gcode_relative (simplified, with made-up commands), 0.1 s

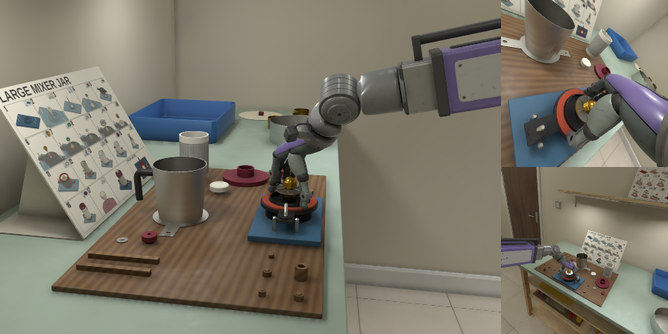R 636 7 68, 0 0 -100, 82 -58 0, 84, tips 15 -2 122, 21 97 121, 4 97 123, -12 98 120, -28 95 102. Base. Camera 344 881 406, 37 -88 -30, -92 -40 2

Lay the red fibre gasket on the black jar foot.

G91 G1 X0.9 Y-0.2 Z5.2 A0.0 B0.0 C0.0 S92.9
M100 (thumb) 0.5 -2.2 -0.3
M100 (middle) 0.0 2.1 0.2
M100 (ring) 0.0 1.1 0.0
